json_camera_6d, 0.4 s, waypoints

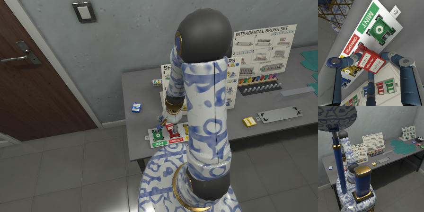R 59 96 806, -1 54 84, -33 -79 51, 52, tips 0 -33 146, 31 18 146, -29 17 147. Base. Head -10 57. Camera 798, 0 -55 -83
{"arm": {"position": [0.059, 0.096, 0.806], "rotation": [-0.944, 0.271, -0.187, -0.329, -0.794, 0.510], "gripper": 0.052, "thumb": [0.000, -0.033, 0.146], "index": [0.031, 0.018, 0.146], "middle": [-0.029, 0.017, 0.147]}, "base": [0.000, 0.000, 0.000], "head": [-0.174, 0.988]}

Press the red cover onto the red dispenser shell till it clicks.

{"arm": {"position": [0.078, 0.117, 0.818], "rotation": [-0.981, 0.164, -0.108, -0.196, -0.822, 0.534], "gripper": 0.037, "thumb": [0.000, -0.025, 0.145], "index": [0.019, 0.012, 0.143], "middle": [-0.017, 0.011, 0.143]}, "base": [0.000, 0.000, 0.000], "head": [-0.174, 0.987]}
